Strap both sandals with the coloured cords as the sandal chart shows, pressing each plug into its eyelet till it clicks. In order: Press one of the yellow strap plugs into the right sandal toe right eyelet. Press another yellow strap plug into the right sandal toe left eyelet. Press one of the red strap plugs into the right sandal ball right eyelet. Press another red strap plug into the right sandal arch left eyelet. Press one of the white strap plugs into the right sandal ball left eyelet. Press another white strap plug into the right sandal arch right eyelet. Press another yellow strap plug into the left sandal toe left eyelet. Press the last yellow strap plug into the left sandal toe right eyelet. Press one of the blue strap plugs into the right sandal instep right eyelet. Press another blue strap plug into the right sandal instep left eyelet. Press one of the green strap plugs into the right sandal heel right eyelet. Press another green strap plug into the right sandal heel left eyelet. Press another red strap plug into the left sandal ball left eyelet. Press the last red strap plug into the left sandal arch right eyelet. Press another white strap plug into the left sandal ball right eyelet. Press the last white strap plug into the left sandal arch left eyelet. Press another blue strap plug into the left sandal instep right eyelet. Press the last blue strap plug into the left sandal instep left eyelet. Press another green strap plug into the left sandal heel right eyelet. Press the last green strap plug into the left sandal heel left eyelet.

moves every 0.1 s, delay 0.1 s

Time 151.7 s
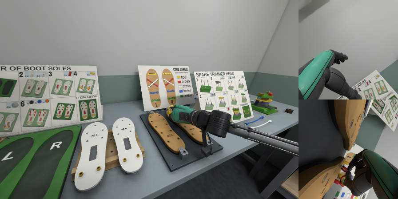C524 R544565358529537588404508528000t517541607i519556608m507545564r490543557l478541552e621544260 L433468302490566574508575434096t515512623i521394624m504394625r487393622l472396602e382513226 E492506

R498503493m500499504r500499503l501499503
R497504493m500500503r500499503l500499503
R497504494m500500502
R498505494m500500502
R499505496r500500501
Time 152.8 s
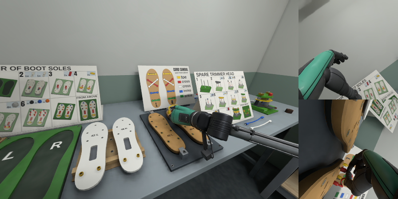C524 R542565355529537588404508528000t517541606i519556608m507543569r490541561l478540556e621545259 L433468302490566574508575434096t515512623i521394624m504394625r487393622l472396602e382513226 E492506

R501510500t502509495i502491495r500500499l500501499
R501512499
R501514499t502510494i502490494m500501499
R501512501r500501499
R501512501t502511493i502489494m500500498l500500499
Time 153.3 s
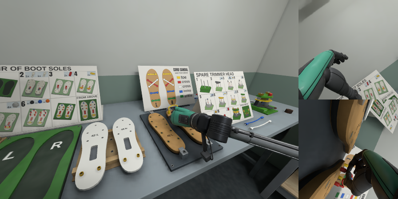C524 R542566356529536589404507528000t518541606i520556608m507544568r490541560l479540554e621545259 L433468302490566575508575435096t515512623i521394624m504394625r487393622l472396602e382513227 E492506

hold
Rt501512492i500488493m500500499r500500499
Rt500513492
R503513500t500514492i498489493m500501499r500500499
R501505501t501515491i501488492l500501499
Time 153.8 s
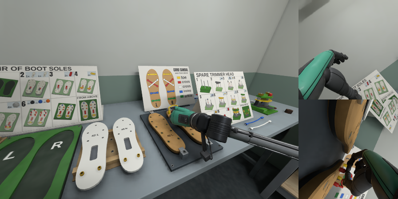C524 R542566356528536589404507528000t518540606i520555608m507544566r490542559l478540554e621545260 L433468302490566575509575435096t515512623i521394624m504394625r487393622l472396602e382513227 E492506

R499498502m500500499
R498497502t501509494i501492495m500499501r500500501l501500501
R499496502t501500498i500500498m500498504r500500502l500500503
Rt500492502i499506500m500498506r500498507l500499504
R499497500t500491501i499507500m500498505
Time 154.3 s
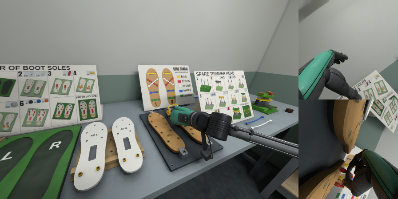C524 R542566355529538588404508528000t517540606i519555608m507543567r490542560l479541554e621545259 L433468302490566574508575434096t515512623i521394624m504394625r487393622l472396602e382513226 E492506

Rt499491501i499507501m500500502
Rt500496499i500503500m500500502l500500502
Rt500500499
Rt500498500i500503500m499501503
R499498497t500494501i499506500l501499502
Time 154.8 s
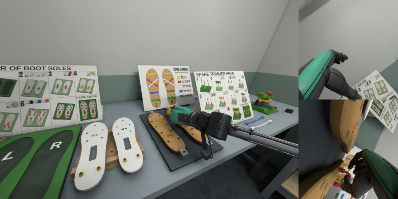C524 R542565355529538588404508528006t517531606i518562607m507542572r490540566l478540558e621545260 L433468302490566574508575434096t515512623i521394624m504394625r487393622l472396602e382513226 E492506

R498495495l501499501
R498490492t500496500
R497484491
R498477495499501501500t500500499e500490501
R501472500497503503500
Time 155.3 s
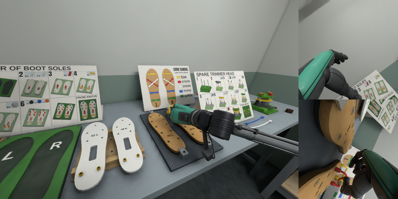C524 R541562353529538588404508528015t517526607i517568608m506543574r490540566l479539559e621544259 L433468302490566574508575434096t515512623i521394624m504394625r487393622l472396602e382513226 E492506

R504471505493506506500
R505473508490507509500
R506476510489508511500
R506479509489509512500
R506480509489509511500
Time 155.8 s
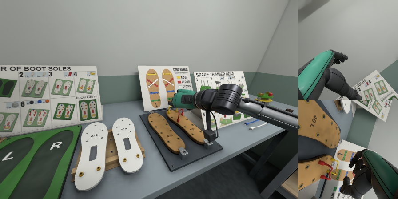C524 R543549355532552579407501537015t517526606i517568608m506543574r490540566l479539559e619539263 L433468302490566574508575434096t515512623i521394624m504394625r487393622l472396602e382513226 E492506

R506480509490509511500
R507480509490509511500
R507480510489509511500
R507480510489508511500
R507481509489508511500
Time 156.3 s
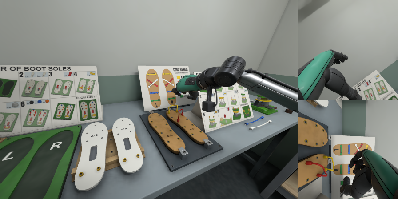C524 R546539359530572562415491552015t517526606i517568608m506543574r490540566l479539559e614535269 L433468302490566574508575434096t515512623i521394624m504394625r487393622l472396602e382513226 E492506

R507482508490508510500
R506484508491508509500
R504487506493506507500
R503491504495504506500
R502494502e498494501
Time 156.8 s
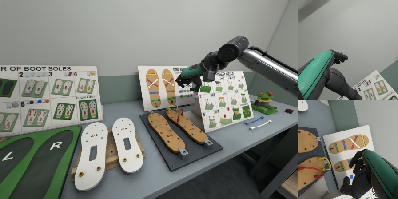C524 R549532363524586545425487564015t517526606i517568608m506543574r490540566l479539559e609532274 L433468302490566574508575434096t515512623i521394624m504394625r487393622l472396602e382513226 E492506

R501498501499501501500
hold
R500500500
hold
B498494500
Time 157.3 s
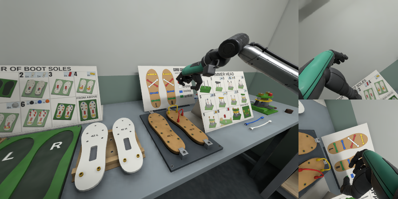C524 R549530363522588542426487566015t517526606i517568608m506543574r490540566l479539559e608530274 L433468302490566574508575434096t515512623i521394624m504394625r487393622l472396602e382513226 E492506

B496483500
B493471499
B490461499
B488454499
B487450499
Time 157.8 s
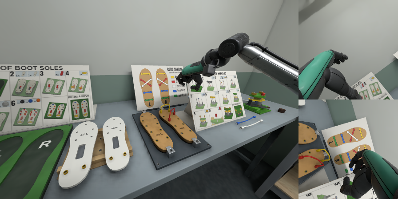C524 R549530363522588542426487566015t517526606i517568608m506543574r490540566l479539559e608530274 L433468302491566574508575434096t515512623i521394624m504394625r487393622l472396602e382513226 E492506

B487451499
B488455499
B490461499
B492470499
B495483500
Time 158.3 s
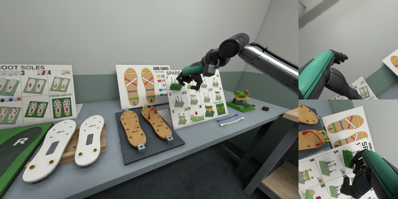C524 R549530363522588542426487566015t517526606i517568608m506543574r490540566l479539559e606530275 L433468302490566574508575434096t515512623i521394624m504394625r487393622l472396602e380513226 E492506

hold
hold
hold
hold
hold
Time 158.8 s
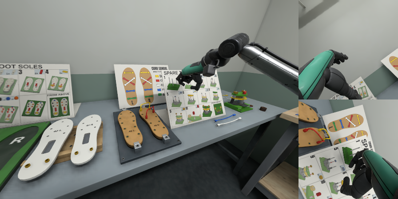C524 R549530363522588542426487566015t517526606i517568608m506543574r490540566l479539559e609530274 L433468302491566574509575434096t515512623i521394624m504394625r487393622l472396602e382513226 E492506

hold
hold
hold
hold
hold
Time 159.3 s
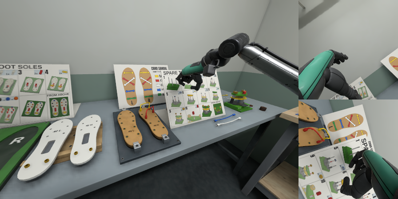C524 R549530363522588542426487566015t517526606i517568608m506543574r490540566l479539559e608530274 L433468302490566574508575434096t515512623i521394624m504394625r487393622l472396602e382513226 E492506

E498500
E483503
E454509
E420517
E393523
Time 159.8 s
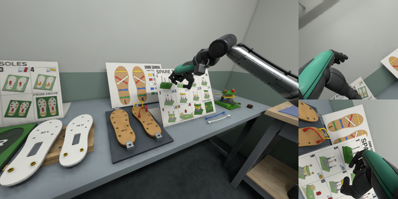C524 R537530367518588544420487559015t517526606i517568608m506543574r490540566l479539559e603530284 L426468296484566573514575435096t515512623i521394624m504394625r487393622l472396602e382513215 E486507

E383525
E394522
E424516
hold
hold
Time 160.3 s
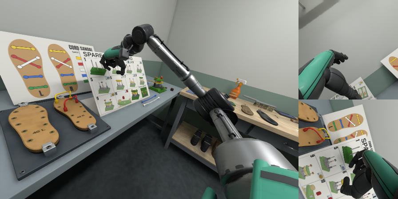C526 R461529366494588547402487512015t517526606i517568608m506543574r490540566l479539559e560529328 L401467249449566555545575451096t515512623i521394624m504394625r487393622l472396602e403512158 E456513

hold
hold
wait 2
R502500501
R509505506496502501500
R518511513491505501500
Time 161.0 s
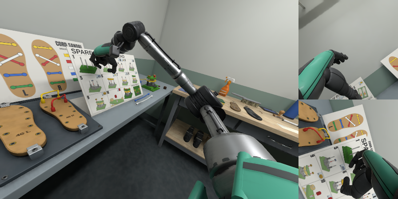C526 R458529366493588547401487510015t517526606i517568608m506543574r490540566l479539559e558529329 L401467247448566554546575452096t515512623i521394624m504394625r487393622l472396602e405512156 E454513

R528517521487508502500
R534521525485509503500
R538523527483510503500
R538523527483510502500
R537523527483510502500
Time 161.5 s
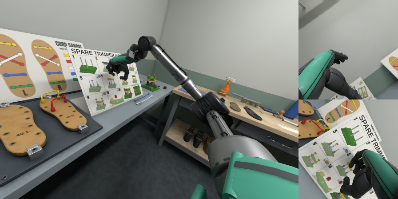C526 R472538375494596527404487525015t517526606i517568608m506543574r490540566l479539559e567533327 L401467247448566554546575452096t515512623i521394624m504394625r487393622l472396602e405512155 E454513

R537523527483510503500
R538524527483510503500e513503496
R538524527483509503500
R538525527484510502500
R536528525484509502500
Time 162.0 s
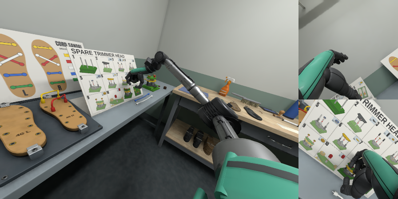C526 R494552389490599495412494546015t517526606i517568608m506543574r490540566l479539559e574537325 L401467247448566554546575452096t515512623i521394624m504394625r487393622l472396602e405512156 E454513

R527534520488507502500
R518538513492505501500
R509535506
R504527502499501500500
R500515500
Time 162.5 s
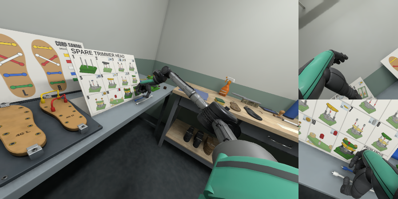C526 R504568396487597480417500555015t517526606i517568608m506543574r490540566l479539559e575541325 L401467247448566554546575452096t515512623i521394624m504394625r487393622l472396602e405512155 E454513

R500505500
R500500499
hold
hold
R498505497t500503500i500497500
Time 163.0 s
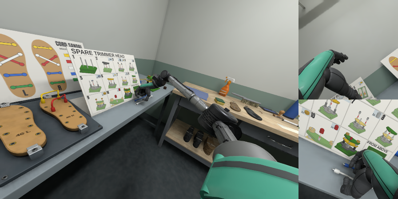C526 R504572396487597480417500555015t517526606i517568608m506543574r490540566l479539559e576542325 L401467247448566554546575452096t515512623i521394624m504394625r487393622l472396602e405512156 E454513

R496511494500499500500t500505500i500495500
R495514492
R495513493500499500500
R497508495500499500500t500501499i501497499m500500499
R499503498t500498500i500499500m500501500
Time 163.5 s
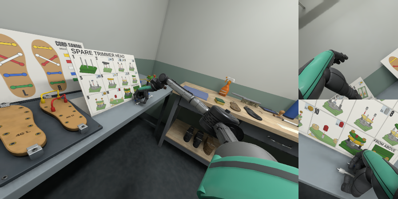C526 R502577393487597480416500554008t517530606i518564608m506543574r490540566l479539559e578543324 L401467247448566554546575452096t515512623i521394624m504394625r487393622l472396602e405512156 E454513

Rt500499499i500498499
Rt501504499i501494498m500500498r500501498l500500498
Rt500501500i500499500m500500501r500501500l500499500
R500501500t500503499i500497499m500500499r500500499l500500499
R500502500t499499501i499503501m500500502r500500501l500500501
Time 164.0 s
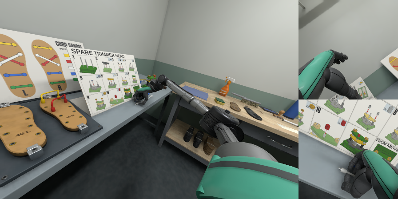C526 R502578393487597480416500554005t518532605i518561607m506543573r490540565l479539559e578543324 L401467247448566554546575452096t515512623i521394624m504394625r487393622l472396602e405512156 E454513

R500502500t500499501
R500500500
Ri499503502
hold
Ri500501501
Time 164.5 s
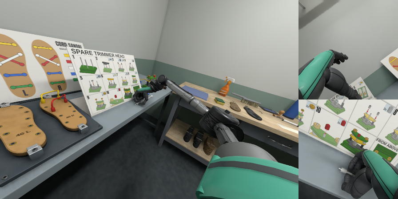C526 R502578393487597480416500554007t518531606i518563608m506543574r490540566l479539559e578543324 L401467247448566554546575452096t515512623i521394624m504394625r487393622l472396602e405512156 E454513

hold
hold
hold
Rt500505500i501495500
hold
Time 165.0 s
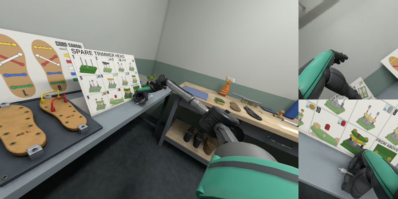C526 R502578393487597480416500554007t518531606i518563608m506543574r490540566l479539559e578543324 L401467247448566554546575452096t515512623i521394624m504394625r487393622l472396602e405512156 E454513

Ri500495500
Ri500495500
Ri500495500
Rt500501500i501495499
Rt500502500i501495499
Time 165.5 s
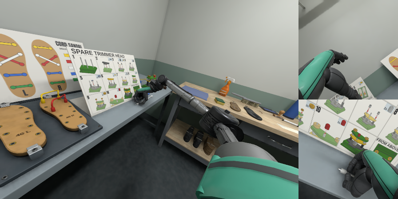C526 R502579393487597480416500554000t518536606i519555608m506543574r490540566l479539559e578543324 L401467247448566554546575452096t515512623i521394624m504394625r487393622l472396602e405512156 E454513

Rt500503500i500499500
Rt500502498i500497498m500500499
Rt500503498i500496498m500500498r500500498l500500499
R500498499t500503498i501495498m500500497r500500497l500500497
R500495499i501496498m500500497l501500497
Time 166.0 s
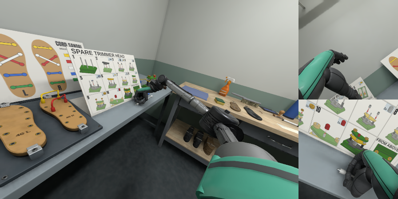C526 R502578393487597480416500554000t518539605i519551607m506543573r490540565l479539559e578543324 L401467247448566554546575452096t515512623i521394624m504394625r487393622l472396602e405512156 E454513

R502492499t501504499i501496498m500500497r500500497
R504490498t501505498i501495497m500500497l500501498
R504492497t501506497i501495497r499501498
Rt501507497i501494497m500501498
Rt501505498i500496498m500500497r500501497l500501498
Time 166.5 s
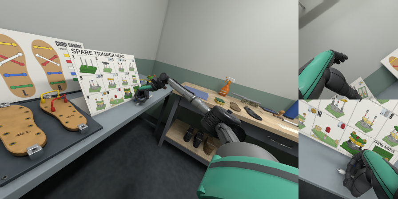C526 R503575392487597480416500554000t518539605i521550607m506543569r490541561l478540555e579543323 L401467247448566554546575452096t515512623i521394624m504394625r487393622l472396602e405512156 E454513

Rt500501500i498499500m500500497
Rm500501499
R499503501i499499499m500501501r500500501l501500500
R497508502l501499501
R496509503t500500499i500501499m500500502
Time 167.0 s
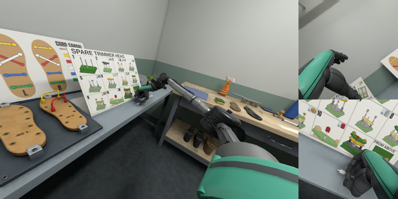C526 R502576392487597480416500554000t518539606i520551608m506544567r490541559l479541554e578543324 L401467247448566554546575452096t515512623i521394624m504394625r487393622l472396602e405512156 E454513

Rt500494501i499509501m500499504r500500502l501499502
Rt499491499i498516501m500500506r500500504l501498503
Rt500488500i498516500m500500505
Rt500491501m500500504r499500503l500499503
Rt500495501i499503499
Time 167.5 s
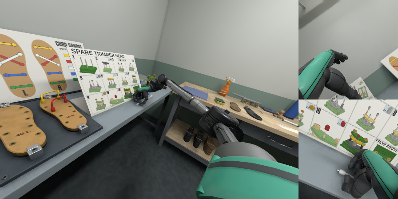C526 R502578393487597480416500554011t517529605i518566608m506544573r490541563l480538557e578543324 L401467247448566554546575452096t515512623i521394624m504394625r487393622l472396602e405512156 E454513

Rr500500502
Rl500500501
R501494500r500499501l500501501
R501484501r500499501
R501477502
R500474501
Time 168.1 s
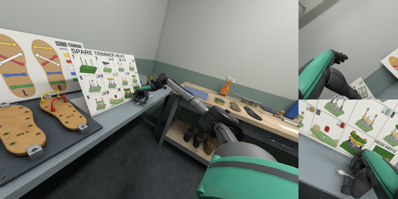C526 R502575393487597480416500554015t517526606i517568607m506543574r490540566l479539559e577543324 L401467247448566554546575452096t515512623i521394624m504394625r487393622l472396602e405512156 E454513

R501473501
R502470502
R502485504
R503510505
R504526505
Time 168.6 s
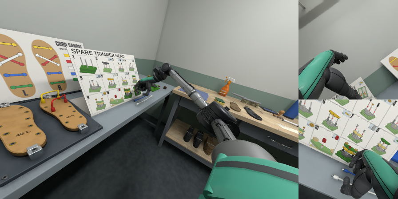C526 R503562394487597480416500554015t517526606i517568607m506543574r490540566l479539559e574540326 L401467247448566554546575452096t515512623i521394624m504394625r487393622l472396602e405512156 E454513

R504525505
R502515503
hold
hold
hold
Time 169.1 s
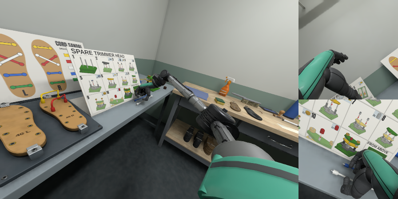C526 R504572396487597479416500554015t517526606i517568607m506543574r490540566l479539559e575543325 L401467247448566554546575452096t515512623i521394624m504394625r487393622l472396602e405512155 E454513

R500501499t500501500
R498506495500498500500t500505500i500496500
R497511491500496500500
R496514490500495500500t500503500i500498500
R496513490500495500500t501502499i501497499m500500499r500500499l500500499
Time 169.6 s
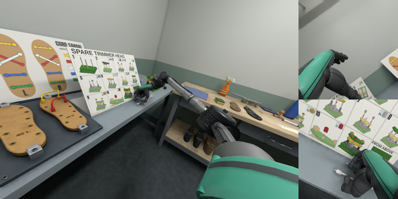C526 R503575394488597479414500551009t517530606i518565607m506543574r490540566l479539559e576543325 L401467247448566554546575452096t515512623i521394624m504394625r487393622l472396602e405512156 E454513

R497509493500496500500t500498500i500498500m500500499r500501500l500499500
Rt500499499r500501500l500499500
Rt500505498i501494498m500500498r500500498l500500499
Rt500501500i500499500m500500501r500499500l500501500
Rt501504499i501496499m500500499r500500499l500501499
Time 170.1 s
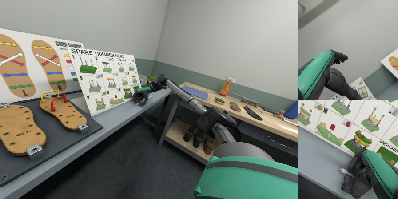C526 R502578392489597479412500547005t517532605i518561606m506543573r490541565l478539559e577544324 L401467247448566554546575452096t515512623i521394624m504394625r487393622l472396602e405512156 E454513

R500501500t500498501i499503501m500500502r500500501l501500501
R500502500
R500503500i499503501r500500501
R500502500t500499501
R500502500
